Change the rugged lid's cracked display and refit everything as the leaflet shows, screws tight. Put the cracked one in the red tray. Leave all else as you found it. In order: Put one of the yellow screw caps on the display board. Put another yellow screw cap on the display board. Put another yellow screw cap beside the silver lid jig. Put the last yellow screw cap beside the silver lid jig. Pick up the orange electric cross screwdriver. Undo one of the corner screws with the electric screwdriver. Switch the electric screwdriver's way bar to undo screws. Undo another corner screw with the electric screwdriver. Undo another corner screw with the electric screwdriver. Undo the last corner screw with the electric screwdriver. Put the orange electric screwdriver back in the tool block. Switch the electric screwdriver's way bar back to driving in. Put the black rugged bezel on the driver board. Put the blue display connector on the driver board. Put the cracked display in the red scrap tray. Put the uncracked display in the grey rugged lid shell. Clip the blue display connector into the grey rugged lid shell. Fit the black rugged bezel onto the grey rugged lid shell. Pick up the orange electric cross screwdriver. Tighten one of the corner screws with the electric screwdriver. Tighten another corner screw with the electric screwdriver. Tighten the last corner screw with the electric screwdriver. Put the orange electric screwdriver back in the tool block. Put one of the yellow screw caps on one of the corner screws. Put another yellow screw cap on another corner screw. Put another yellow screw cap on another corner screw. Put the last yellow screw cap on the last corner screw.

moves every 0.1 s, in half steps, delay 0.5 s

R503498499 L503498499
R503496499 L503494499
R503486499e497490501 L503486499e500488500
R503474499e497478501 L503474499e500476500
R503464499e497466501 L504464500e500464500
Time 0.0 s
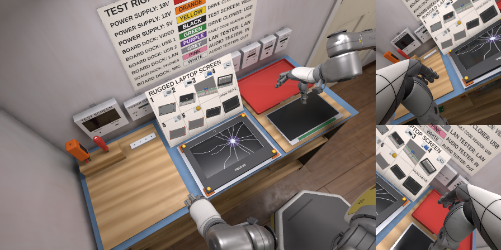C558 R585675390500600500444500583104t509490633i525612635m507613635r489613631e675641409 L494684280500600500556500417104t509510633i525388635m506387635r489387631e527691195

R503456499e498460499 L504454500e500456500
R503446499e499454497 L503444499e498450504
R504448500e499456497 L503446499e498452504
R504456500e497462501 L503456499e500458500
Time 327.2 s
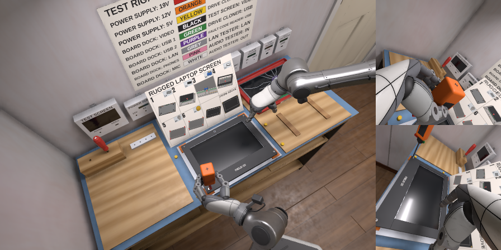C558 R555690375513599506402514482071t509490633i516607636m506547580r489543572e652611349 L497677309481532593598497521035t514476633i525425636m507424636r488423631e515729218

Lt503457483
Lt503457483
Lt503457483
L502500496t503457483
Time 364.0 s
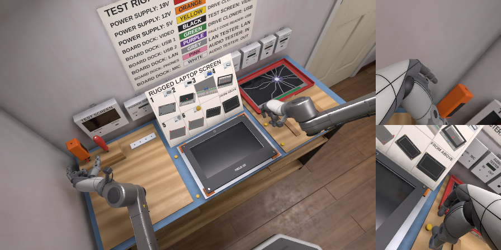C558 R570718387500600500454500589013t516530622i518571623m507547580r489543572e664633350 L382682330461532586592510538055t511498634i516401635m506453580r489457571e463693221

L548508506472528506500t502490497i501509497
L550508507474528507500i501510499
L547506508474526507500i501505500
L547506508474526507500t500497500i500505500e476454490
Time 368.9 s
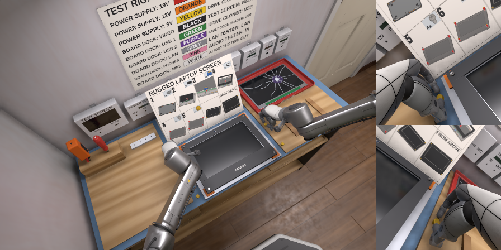C558 R570727387500600500454500589004t517536622i519565624m507547580r489543572e663638350 L461729352500600500545500411003t517463622i519435624m506453580r489457571e457668241

Rt500504499m500500496r500500497 Lt501492496i502508495m500500496r500500497
Rt500505499r500500497 Lt501491496r500500497
Rt501506498i501495498m500500497r500500497 Lt501492497i501507497m500500497r500500497
Rt501507498i501494498m500500497r500500497 Lt500495498i500504498m500500497r500500497
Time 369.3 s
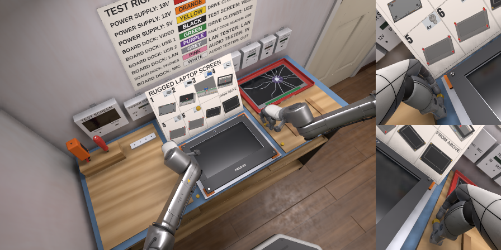C558 R570727387500600500454500589000t518538622i519563623m507547580r489543571e663638350 L461729352500600500545500411000t518461623i519437625m506453580r489457571e457667241

R501498498t501508497i501493497m500500497r500500497 L501496498i500503498m500500497r500500497
R501490498t501508497i501492497m500500497r500501497 L501492498t500496498m500500497r500499497
R501478498 L501484498m500500497
R496456500t501509497m500500497r500501498 L501474498m500499498r500499499
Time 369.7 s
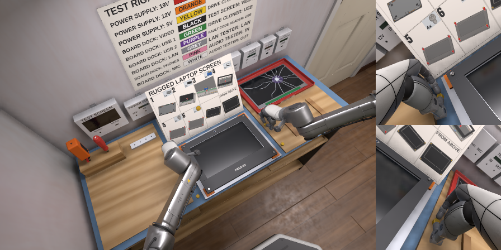C558 R570727387500600500454500589000t518538622i519562623m507547575r489544567e663638350 L461729352500600500545500411000t518461622i520437624m507453576r489457568e457668241

R488444505 L501466498
R470456516t501509497m500501498r500501498 L501458498
R451480527 L504456500
R442496531 L512466513
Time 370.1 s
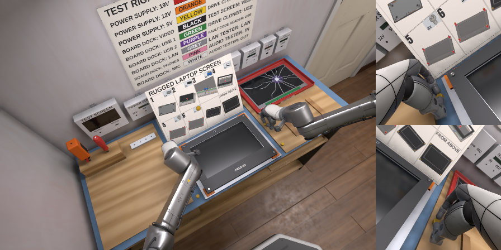C558 R570725387500600500454500589000t518538622i519562624m507547572r489544563e663637350 L461728352500600500545500411000t518461622i519436623m507453572r489456564e457667241

R442498531t501508497m500501499r500501499e433506509 L523480525
R442498531e431504508 L529490528
R444498530 L526492524
R454500524 L523496521
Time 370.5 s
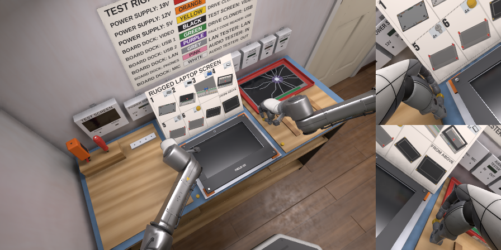C558 R564717390500600500454500589000t518538622i519562624m507548569r489545561e658633351 L461720352500600500545500411000t518461622i519436623m507452571r489455564e456663241

R465498516 L521496517
R483500507 L513498509
R495498502
hold
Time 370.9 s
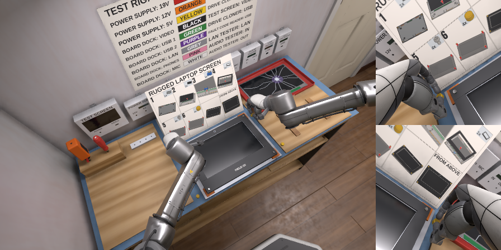C558 R552717397501600499454501589001t518538622i519562624m507549568r489546560e645634352 L466717358500600500545500411000t518461622i519436623m507452571r489455564e459663247

hold
R498500499487502494500 L506500501487500494500
R494502499475502487500 L512502504475500487500
R488502501470500485500 L512502508468500484500t500496499i500504499
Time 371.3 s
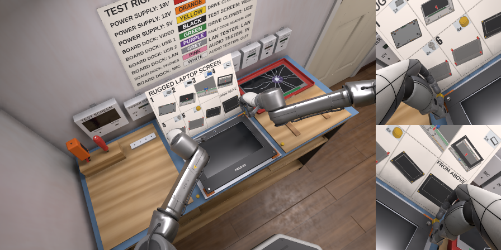C558 R547717400500600500454501589001t518538622i519562624m507549568r489546560e639635352 L469717360500600500545500411000t518461622i519436623m507452571r489455564e460663250

R488504501471500486500t500509497 L509504509470500485500t500495498i500505498m500500499r500499499e536470561
R492504498480500490500t500509497 L509502504482500491500t500494498i501506497m500500498r500499498
R498502495t500508497 L504502500t500493498i501507497m500499498r500499498
R503502495t500507497i501494497 L502504496t500494498i501506497m500499498r500499498
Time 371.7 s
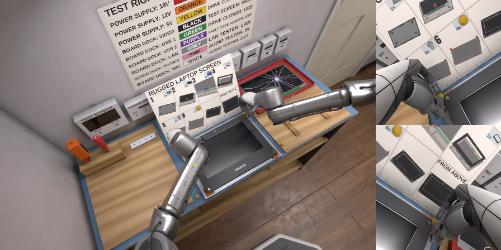C558 R546718400505599491455510589001t518538622i519562624m507549568r489546560e635633351 L470718360504600491545490411000t518461622i519436623m507452571r489455564e462661254

R502502496t500504498i501496498e487504498 L502504496500500500500t500496499i501504499m500500499
R501504498t500503499i501497499m500500501r500500501 Lt500496499m500501501r500500501
R501502498t500503499m500499502r500499502 L501502498t500496498
R504502497 Lt500496498m500500502r500501502
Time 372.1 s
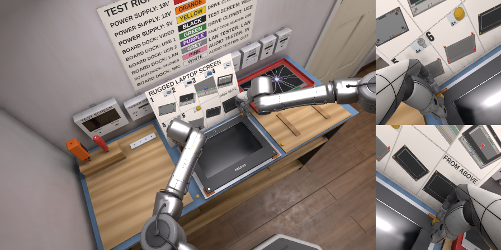C558 R544719399512596476456527586001t518539622i519562624m507549568r489546560e626633350 L471719361512597477544474414000t518461622i519436623m507452569r489454562e466657261

Rm500499502r500499502 L504500497
R504500496 L504498496
R504500496
L503500495
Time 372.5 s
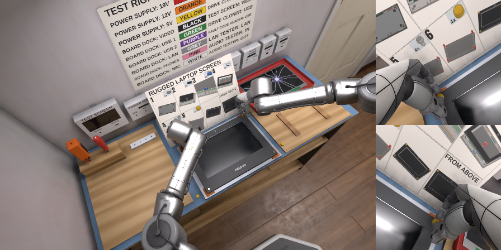C558 R544720399512597477456526586001t518538622i519562624m507548569r489546561e626633350 L471720361512597477544474414000t518461623i519436624m507452570r489454562e467658261

R503500495502500501500 Lt500496499i501505497
R503500495505500503500 L503500495505500503500t500497499
R503500495509500504500 L503500495511500505500t500496498i501506497
R504498496513500506500t500505498 L503498495513500506500t500494498m500500499r500499499
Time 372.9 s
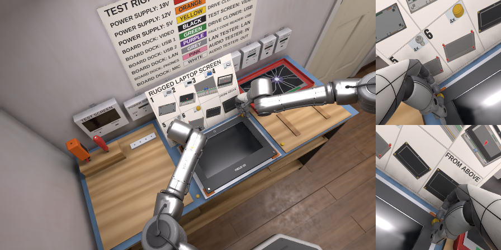C558 R545720399512597477456526586000t518538622i519562624m507547571r489545563e626633350 L472720361512597477544474414000t518460622i519436624m507452571r489455563e466658261

R503500495513500506500t500506497i500496498m500501499r500501499 L503498495513500506500t500493497i501507497m500500498r500499498
R503500495513500506500t500507497i500495498m500501498r500501498 L503500495513500506500t500492497i501508496r500499498
R503500495512500508500t501508497i501494497m500501498 L503500495513500506500t500492497i501509496m500499498
R504500496512500508500t500508497i501493497 L502500496513500506500t500492497r500500499
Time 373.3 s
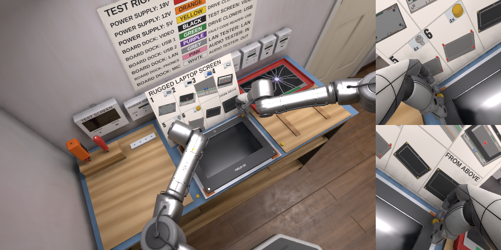C558 R545721399510598480456522587000t518538622i519562624m507547571r489545563e628633351 L472721361510598481544478413000t518461622i519436623m507452571r489455563e465659259

R504500496513500506500t501509497m500500499e511510501 L503500495513500506500t500492497
R503500495513500506500t501509497r500501499 L504498496513500506500t500491497
R502502496513500506500t501509497 L503500495513500506500t500491497
Rt501509497 L502502496t500492497
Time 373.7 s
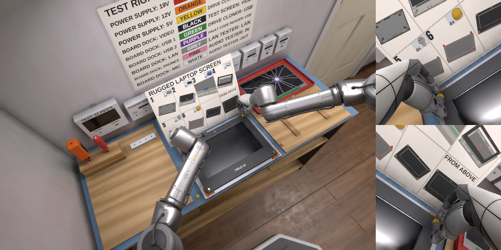C558 R545721398506599489455513589001t518538622i519562624m507548569r489546562e631633351 L472721360506599489545487412000t518460622i519436623m507452569r489453561e463661256

R503506499 L501504498t500492497
R503508499t500507497 L503506499t500492497
R501510498t500508497 L503510499t500492497
R501512498500500500500t501509497 L501512498500500500500t500492497
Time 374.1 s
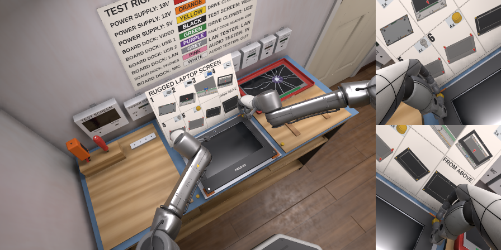C558 R545721398501600499455501589001t518538622i519562624m507548568r489547560e636635352 L472721360500600499545499411000t518460622i519436624m507451568r489454560e461664251

R501514498t500509497 L501512498t500492497
Rt500509497 Lt500492497
Lt500492497
R501512498 Lt500492497
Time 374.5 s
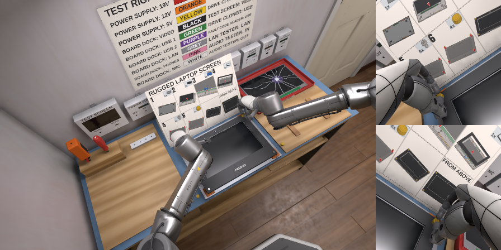C558 R545721398500600500455500589001t518538622i519562624m507548568r489547560e637636352 L472721360500600500546500411001t518460622i519436623m507451568r489454560e462665251

Lt500492497
Rt500507498i501495498 Lt500494498i501507497
R502504496t500502499i500498499 L504502497t500498499i500502499
R502498496t500499500i500501500 L504496497t500501500i500499500
R501496498 L504494497
Rt500499500 Lt500501500i500499500
R502494496t500498500i500502500 L502492496t500502500i500498500
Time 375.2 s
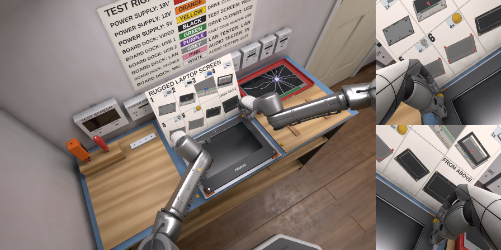C558 R545721398500600500455500589001t518538622i519562623m507548568r489547560e637637352 L472722360500600501546501411001t518460622i519436623m507451568r489454560e462665251

R502492496t499497500i499504500 Lt499504500i499497500
R501490498t499494500i499507500m500499504r500498504 L501490498t499508500i499494500m500501504r500501503
R503486499i499506501m500500506r500499505 L501486498m500502507r500502506
R503476499t499497501m500500506r500499506e496482500 L501476498m500502508r500503507
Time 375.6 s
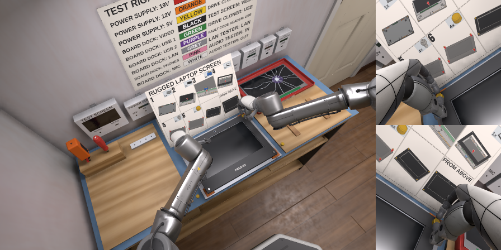C558 R545721398500600500455500589003t517537622i519563623m507548568r489547560e637636352 L472721360500600500546500411002t518461622i519435623m507451568r489454560e461665250

R502468496m500500506r500499506 L501468498m500500506r500501506e497480505
R504464496i500501500m500499505 L503464495m500500505r500500505e496476504
R513466488m500499504r500498504 L505466485r500500503
R533476465m500500502r500499502 L511478452m500500502
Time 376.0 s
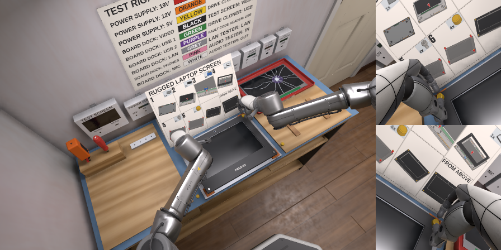C558 R545720398500600500455500589010t517532621i518568623m507548571r489546562e637635352 L472720360500600500545500411010t517467622i518430623m507452570r489454562e461664250

R556486443m500500502 L518490420
R572496429e571494498 L524500400
R576500424e572494494 L525504396
R576504424e572496491 L524508395
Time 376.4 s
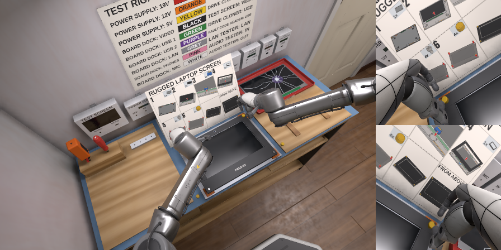C558 R546714398500600500455500589013t516531622i518571624m507547578r489544569e639630352 L472714359500600500545500411013t516470622i518428623m507453579r489456570e459660249

R576506424e569498488 L524508395e477498426
R576506424e567498487 L524508394e479490427
R576504424e566500484 L526508395
R573510427e560506483 L524512398
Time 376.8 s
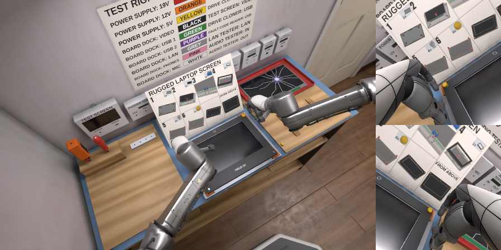C558 R557711386500600501455499589013t516531623i518572624m507547580r489544571e654627351 L476712343499600501546501411013t516470622i518428623m507453580r489456571e452661235

R565514434e555506485 L521516410
R544526457 L514526440
R519530480 L506530474
R504524496 L501524494
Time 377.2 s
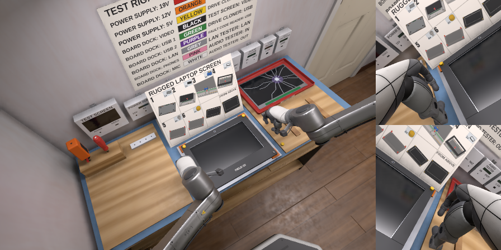C558 R573712370500600501455499589013t516531623i518572624m507547580r489544571e670627348 L481714321499600501546501411013t516470622i518428623m507453580r489456571e447660218

hold
hold
hold
R501510498 L503508499
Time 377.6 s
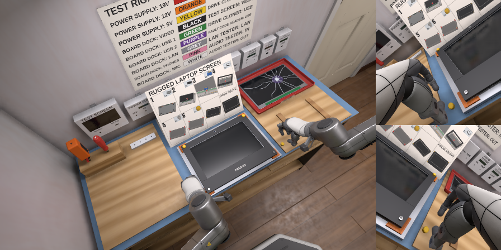C558 R584715359500600501455499589013t516531623i518572624m507547580r489544571e678630346 L485717305500600501546501411013t516470622i518428623m507453580r489456571e447661208

R497524501 L502522501
R496534503 L504534502
R497536501 L504538502
R499530497 L501530498
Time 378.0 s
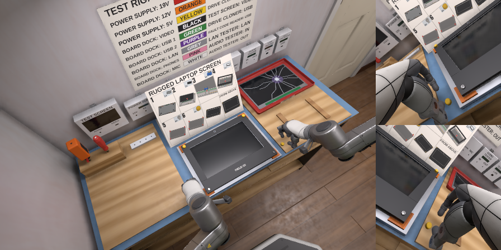C558 R584718359500600500455500589013t516531623i518572624m507547580r489544571e677631346 L484720305500600500545500411013t516470622i518428623m507453580r489456571e447662208

R501518498e492512503 L501516498
Re495504502 L501508498
R501500498
hold
